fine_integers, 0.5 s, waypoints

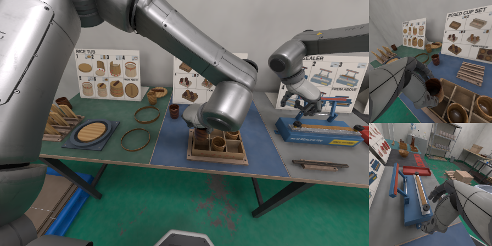R 627 -402 162, 25 -18 -95, -57 -82 1, 68, tips 12 9 134, 25 93 136, 7 93 135, -11 43 71. L 487 -16 153, 29 -21 -93, -59 -81 0, 48, tips 13 -16 134, 26 -81 136, 7 -80 135, -11 -47 60. Base. Head 6 43. Camera 138 6 496, 72 8 -69, 11 -99 0
62670,-40243,16234,28694,-9053,4500,6765,1172,872,13400,2535,9254,13558,708,9260,13544,-1062,4344,7107,48711,-1637,15275,28345,-9296,5313,4810,1296,-1621,13380,2622,-8067,13551,689,-8034,13522,-1072,-4703,6008,0,0,0,1108,7587

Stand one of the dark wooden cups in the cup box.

62661,-40180,16299,28612,-9146,4589,6718,1141,889,13398,2582,9294,13556,705,9278,13547,-1063,4330,7046,48136,-2441,15252,28207,-9409,5321,3366,1378,-3017,13197,2463,-7449,13465,675,-7257,13315,-1070,-4637,6040,0,0,1,1106,7586
